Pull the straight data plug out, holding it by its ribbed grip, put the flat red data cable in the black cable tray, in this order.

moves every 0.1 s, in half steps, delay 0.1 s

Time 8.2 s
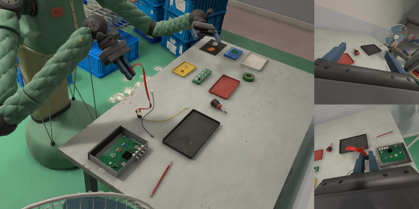C540 R492657479563563455443500418013e376702457 L577672576514507401403482485110e511734721

R538420511e557418483
R537424503e547424485
R538440501e537426487
R541452501e533436492
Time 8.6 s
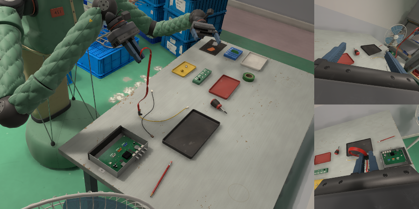C540 R500643481563564456442500418013e385689454 L577672576514507401403482485110e511733721

R547464498
R555474500
R564484499
R571490500
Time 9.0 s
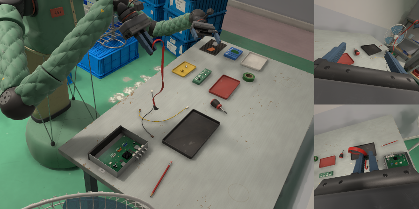C540 R510636481563565456443500418013e393679454 L577672576514507401403482485110e511733721

R577492499
R578494501
R574496500
R574500500
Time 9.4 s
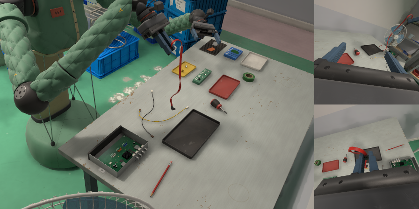C540 R527634481562565456443500418013e404675458 L577672576514507401403482485110e511733721

R567506499498502499500e554498530
R560512501e546506529
R550522500
R543532499
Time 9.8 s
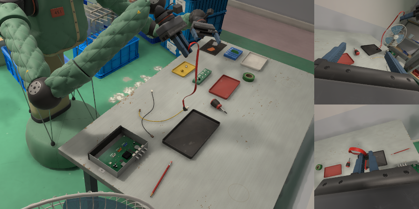C540 R542636481562564455442500419013e414673463 L577672576514507401403482485110e511733721

R541548498
R538560498
R525560495
R511558491
